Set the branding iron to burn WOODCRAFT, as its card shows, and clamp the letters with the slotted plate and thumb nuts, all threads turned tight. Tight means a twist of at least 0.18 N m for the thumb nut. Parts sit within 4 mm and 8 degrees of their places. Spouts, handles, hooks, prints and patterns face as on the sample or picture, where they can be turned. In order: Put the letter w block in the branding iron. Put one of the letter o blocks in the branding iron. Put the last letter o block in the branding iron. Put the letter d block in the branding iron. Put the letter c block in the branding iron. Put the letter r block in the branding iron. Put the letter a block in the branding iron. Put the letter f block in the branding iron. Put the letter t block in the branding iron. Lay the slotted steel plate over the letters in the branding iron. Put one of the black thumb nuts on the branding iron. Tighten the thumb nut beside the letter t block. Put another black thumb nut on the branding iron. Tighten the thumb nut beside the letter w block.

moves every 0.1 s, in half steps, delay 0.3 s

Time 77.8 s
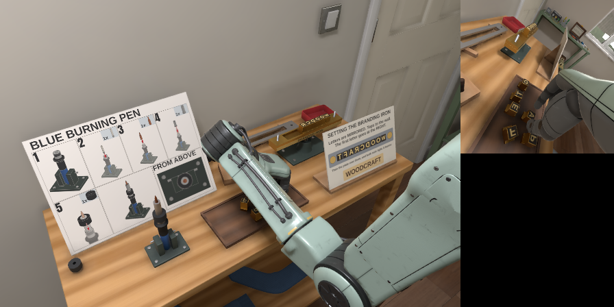C539 R521664407501600500589499546013t519533648i520579650m508553589r487548580e547624323

R500512500
Rt500504500i500496500
Rt500503500i500496500
R499500497t500503500i500496500
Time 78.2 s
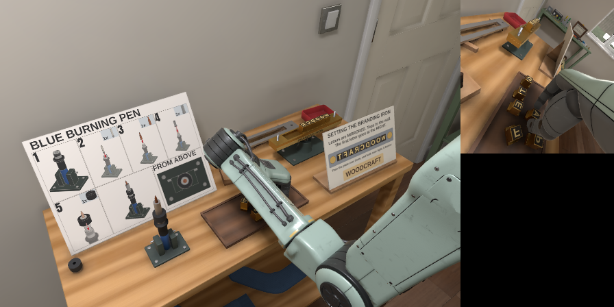C539 R521668407501600500589499546009t519536648i521576650m508553589r487548580e548624322

Rt500499500i500499500
Rt501505498i501495498m500500499r500500499
R502500501t502511497i502489497m500500496r500500496
R507496505t502515496i502486496
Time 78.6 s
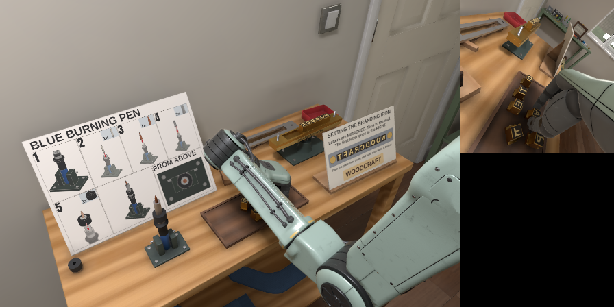C539 R521668407501600500589499546006t519538649i521574650m508553589r487548580e548624322

R510490507500496500500i502487496m500500496r500500496
R507492505500474500500t501515496i502486495m500500496r500500497
R502498501500450500500r500500497
R501500498500434500500m500500496r500500497
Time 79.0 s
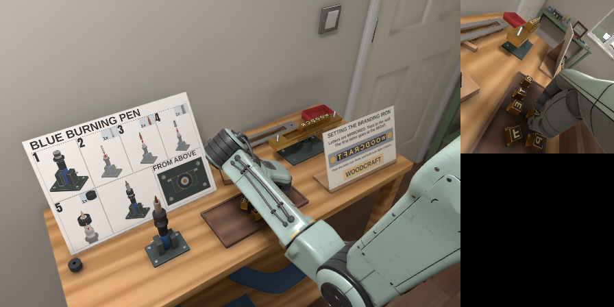C539 R522667408501600500588499547004t520539648i521572650m508553585r487548576e549624322

R501498498502424501500m500500496r500501497
R501498498501424503500
R503500499502428501500t502514496m500500497r500501497
R500500500502432501500m500500497r500501497
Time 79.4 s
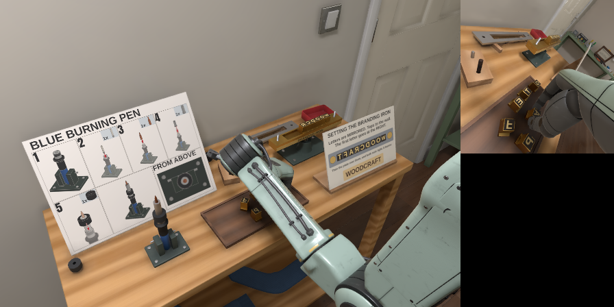C539 R523667408501600500557500582004t519539648i521572650m508553580r487549572e557626312

R500498500502438501500
R500498500502440501500m500501498r500502499
R500500500501442503500
R500500500499444502500
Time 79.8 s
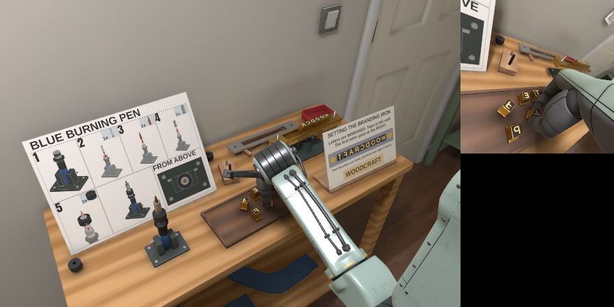C539 R523667408501600500509500600004t519539648i521572650m508553577r487550568e563627303

R500500500500446500500
R500500500502446501500
R502500501500444500500
R502498501500444500500
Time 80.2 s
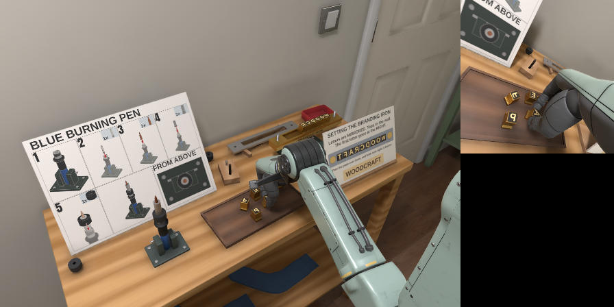C539 R523667408501600500465500594005t519539648i521572650m508554575r487552568e564627301

R500498500499440502500
R500500500500436500500
R502500501500436500500
R502500501498440499500
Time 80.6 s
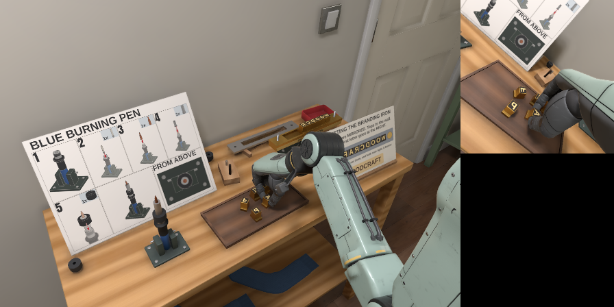C539 R523667407500600501428500570005t519539648i521572650m508554575r487552568e562627307

R500502500498452499500
R500506500498476499500
R500508500t501508498i501492498
R500504500t500501500i500499500
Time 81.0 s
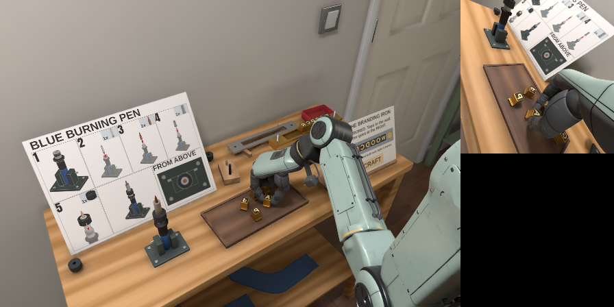C539 R523667408500600501405499532005t519539648i521572650m508554575r487552568e561626318

Rt500499500i500501500
hold
Rt500499500i500501500
hold
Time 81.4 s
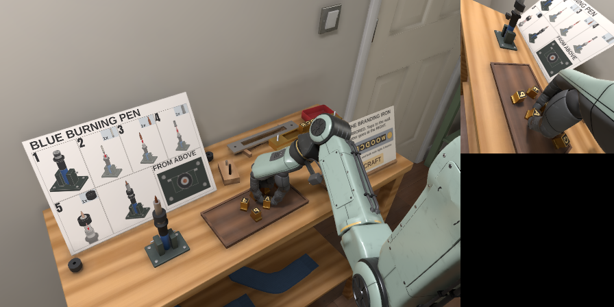C539 R523668408500600500405500530007t519538649i521574650m508554575r487552568e561626319

Rt500496500i499504500
Rt501494500i499506500m500499506r500498505
Rm500499505r500497508
Rm500499508r500497508
Ri500501500m500501505r500499506
Rm500502505
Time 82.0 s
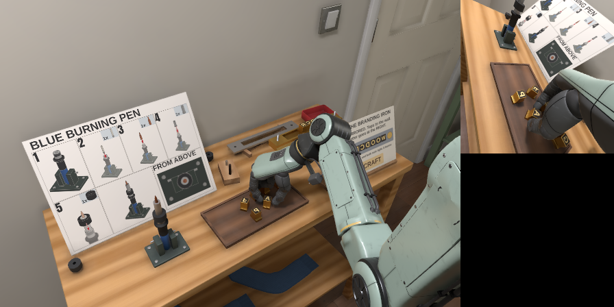C539 R523668408500600500405500530014t519533649i520579650m508553579r487550571e561626319

R500494500m500500503r500500502
R500480500m500500502
R499472497m500500502r500500501
R499472493m500500502
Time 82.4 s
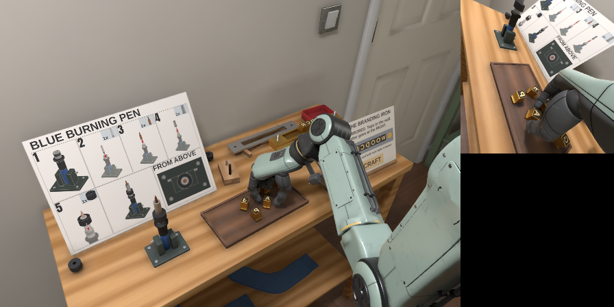C539 R523668408500600500405500530017t520531649i520581650m508554585r487548578e561626319

R499478493500510500500
R499490497500530500500m500499501
R498498499500550500500m500499501
R499500497500562500500m500499501
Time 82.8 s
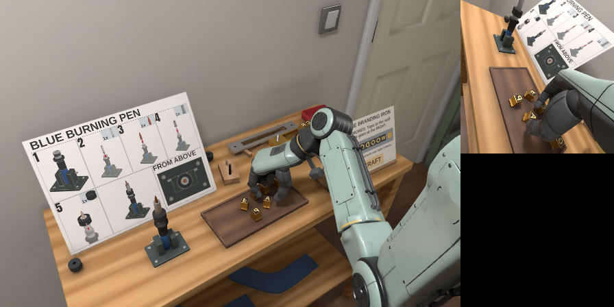C539 R523662407500600500405500531017t520531649i520581650m508553588r487548580e561626318

R501500498500566500500
R500500500502564501500
R499500502502562501500
R500500500500558500500
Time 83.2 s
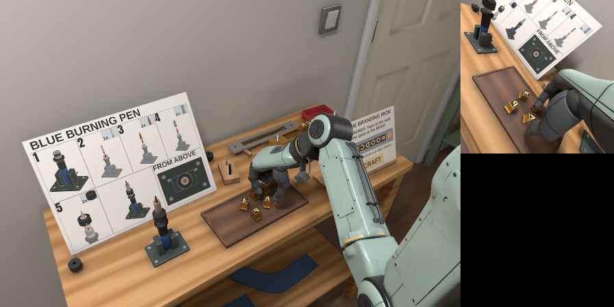C539 R523662406500600499425501566016t520531649i520581650m508552589r487548580e562627307

R498500499501558498500
R498500499501558498500
R500500500500556500500
R500500500500558500500
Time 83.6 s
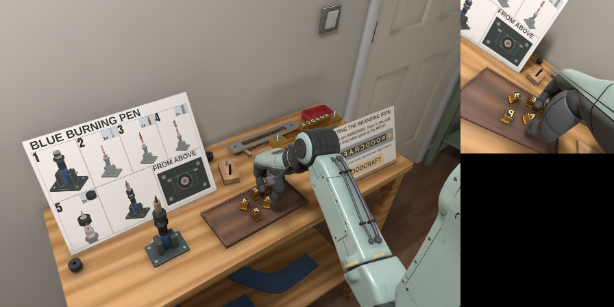C539 R523662407500600499463500593016t520531649i520581650m508552589r487548580e564627301

R500500500500558500500
R497500501500554500500
R497500501501540498500
R500500500501518498500
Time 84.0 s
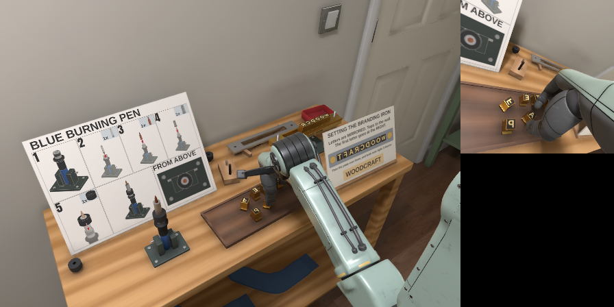C539 R523662406500600500507500600016t520531649i520581650m508552589r487548580e563627303

R500500500500504500500
hold
hold
R501504503498496499500
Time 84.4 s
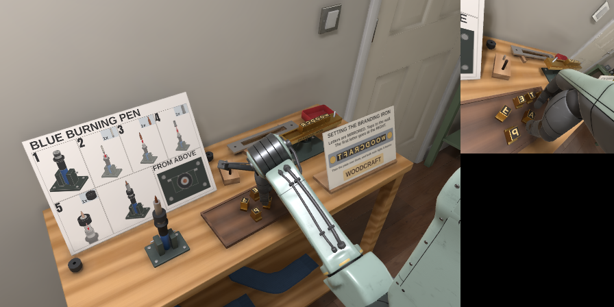C539 R522662407500600501530499595016t520531649i520581650m508552589r487548580e562627306

R502510505498494499500
R501514507500494500500
R502516505500494500500
R501518503500496500500
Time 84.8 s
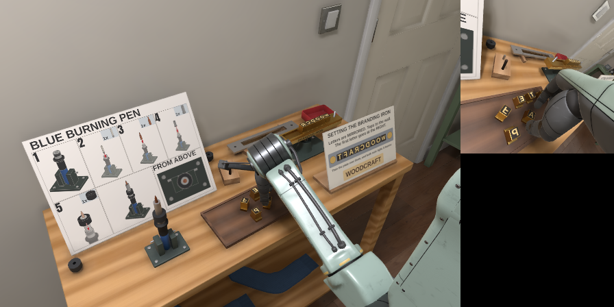C539 R523662407501600500529500596016t520531649i520581650m508552589r487548580e561627306

R499520502t500502500i500497500
R500516500t500505500i501494500
R500512500i501494500
Rt500504500i501494500
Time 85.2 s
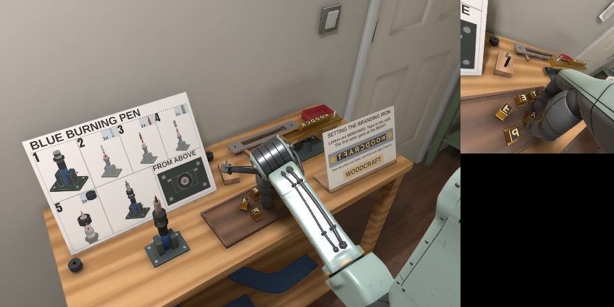C539 R523666408501600500525500597016t520531649i520581650m508552589r487548580e562627305

Rt500504500i500494500
Rt500504500i500494500
R501500498t500501500i500498499
Rt500506498i501493497m500500499r500500499
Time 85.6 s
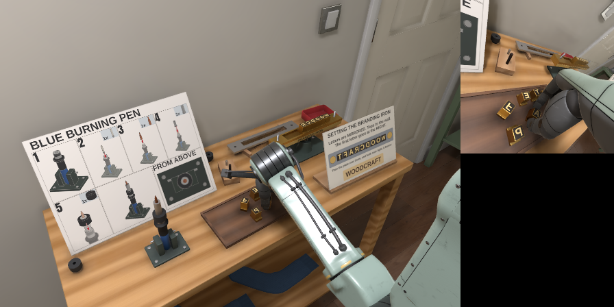C539 R523668408501600500525500597007t520536649i521574651m508552589r487548580e562627305

R500498500t501512496i502488495m500500496r500500496
R502484505500498500500t501515495i502485495
R506466511500496500500m500500496r500500496
R514452528502488501500m500500496r500500497
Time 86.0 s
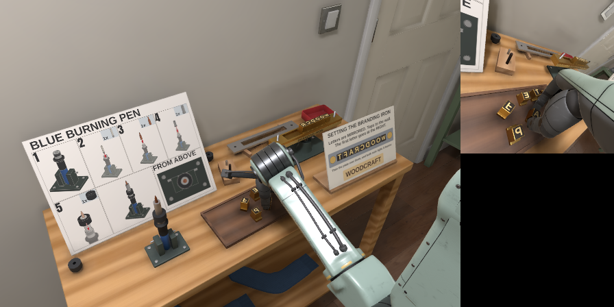C539 R523668408501600500525500597005t519537649i521571650m508552589r487548579e562627305

R522442546504476500500t502514496m500500496r500500497
R532446563506470501500m500500496r500501497
R538452575506470501500
R540458580507468499500m500500496r500501497
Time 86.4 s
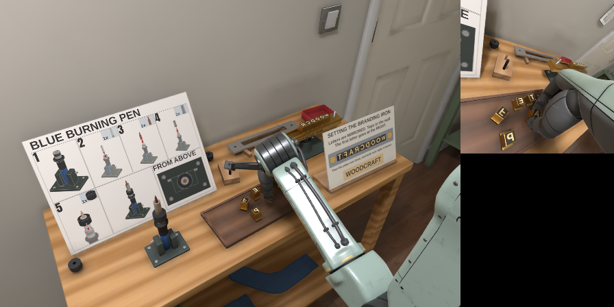C539 R525660412500600501518499598004t519538648i521571650m508553583r487548574e561627308

R541464583507468499500
R543470583506468501500m500501497r500501497
R543476583508468501500
R542480585508468501500
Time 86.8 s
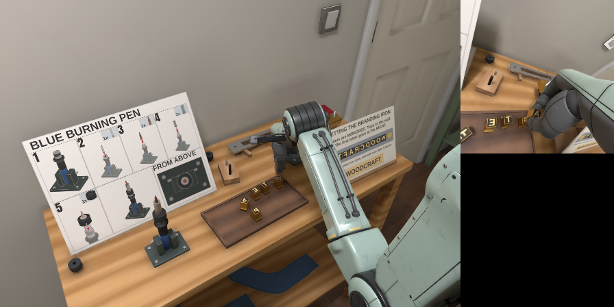C539 R533650429500600505493495600004t519538648i521571650m508553579r487550570e559625321

R542484585507470503500m500501499r500501499
R539490582506472502500
R534500573506474502500
R523508553506480502500
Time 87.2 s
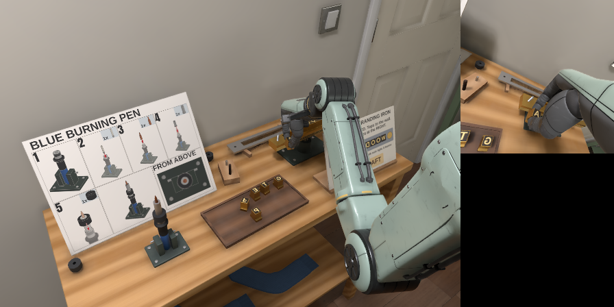C539 R543645449497599510469490595005t519538648i521571650m508554577r487551568e562621338

R513514531504488502500
R503510512502494501500
hold
hold
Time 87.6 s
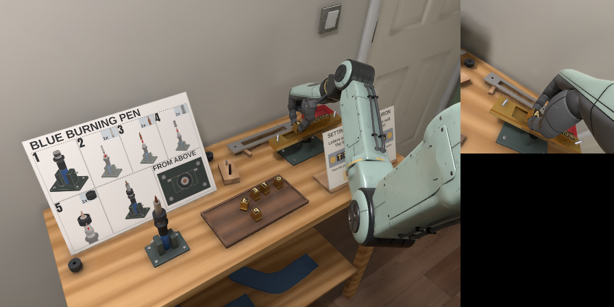C539 R549645463493599512453486587005t519538648i521571650m508555576r487551567e566616350

hold
hold
R500506500498500499500
R497510501
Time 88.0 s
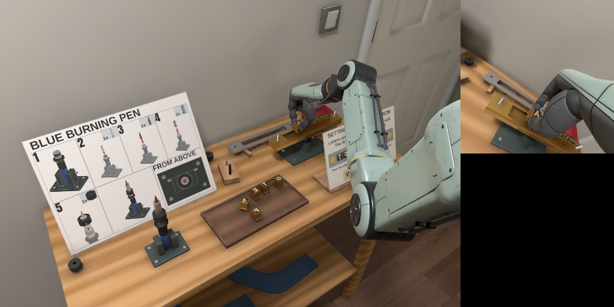C539 R549646464492599512452485586005t519538648i521571650m508555576r487551567e566616350

R498508499498500499500
R501506498
R503504497
R504502495
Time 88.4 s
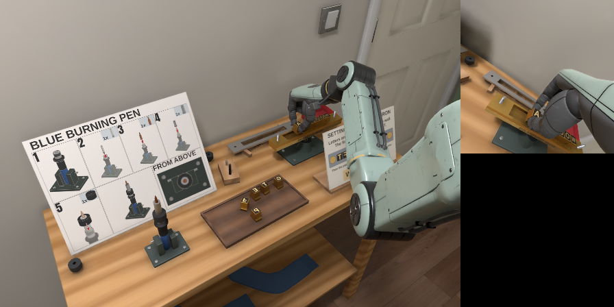C539 R549648464493599511452487587005t519538648i521571650m508555576r487551567e566615350

R503502497498500499500
R502504501493500497500
R502504505488500493500
R501504509485500489500
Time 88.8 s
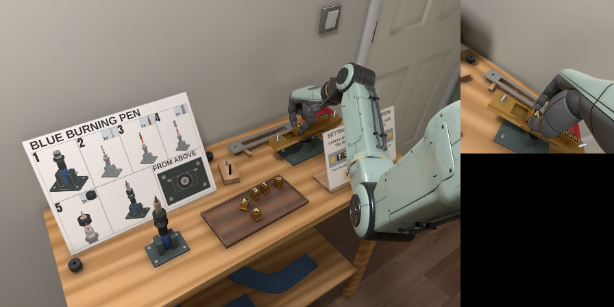C539 R550649463493599511452487587005t519538648i521571650m508555576r487551567e566616350

R501504507488500493500
R500502504
R499502502498500499500
R499504502
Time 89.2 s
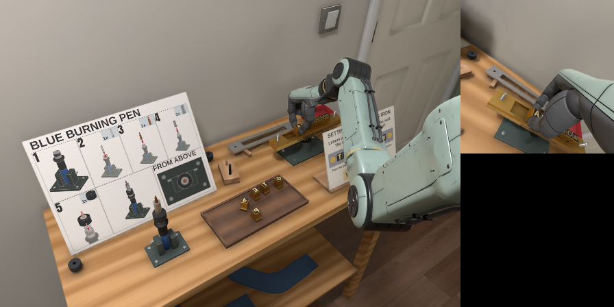C539 R550650464498600502451497587005t519538648i521571650m508555576r487551567e566612356

hold
hold
R500502500t502511497i502490497
Rt501504499i501496499
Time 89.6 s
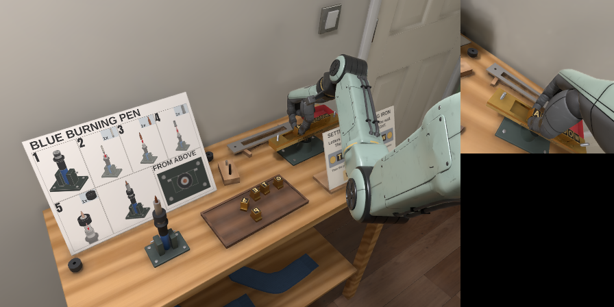C539 R550651465499600501451499587005t520538648i522571650m508555576r487551567e566612357

Rt500499500i500501500
hold
Rt500499500
Rt500499500i500501500
Rt500497500i499503500
Rt500494500i499508500m500498503r500499503
Rm500499504r500497507
Rt500498500m500499509r500498509
R498496499m500500506r500499507
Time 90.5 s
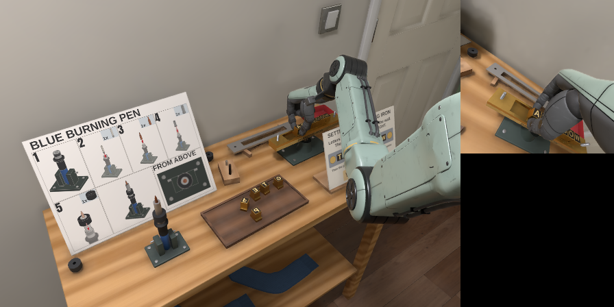C539 R550651465499600500451499587012t519533648i521576650m508554577r487551568e566612357

R497482497r500500505
R495466491501498498500m500500503
R482456475501488498500r500500502
R466454453498480499500m499500503
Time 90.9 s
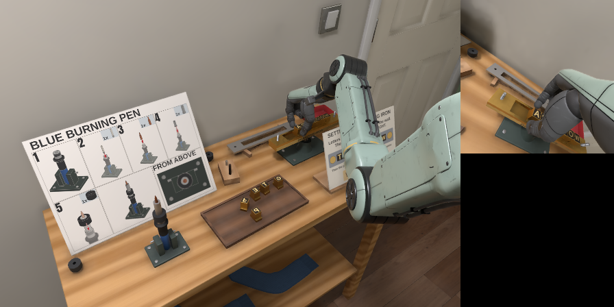C539 R550649464499600500451499587017t519531648i520581650m508553584r487549578e565612357

R454470435498476499500m499500503
R446492423498474499500
R443508419497472501500m500500502
R445516420499472502500
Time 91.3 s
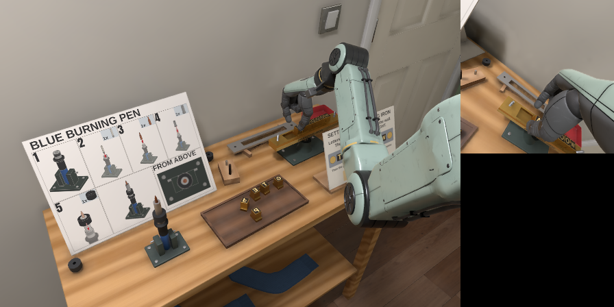C539 R543640455500600501440499580016t519531648i520581650m508552588r487549580e564614353

R445524420500474500500
R445530420498474499500
R444532422497472501500
R446536423497472501500
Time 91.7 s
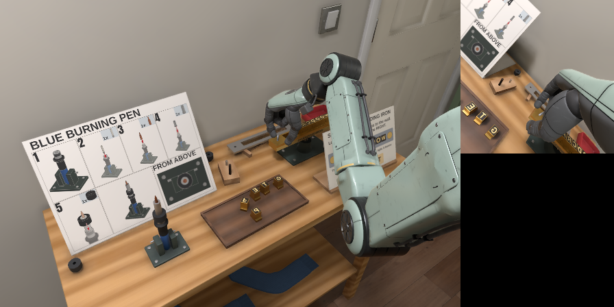C539 R531643437500600501425499567016t519531648i520581650m508552590r487549580e561620341

R447540425498474499500
R450542429500474500500
R453542432499476502500
R460540442499478502500
